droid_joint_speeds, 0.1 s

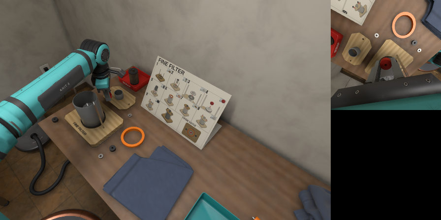R joints -9 2 90 0 87 -120, 675 99 1026, 0 0 -100, -77 -64 0, 29. Base. Camera 281 -432 1654, 56 33 -76, 52 -85 1

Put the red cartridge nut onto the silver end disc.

[-0.36, -0.10, -0.01, -0.02, 0.14, -1.45, 1.00, 0.000, 0.000, 0.00]
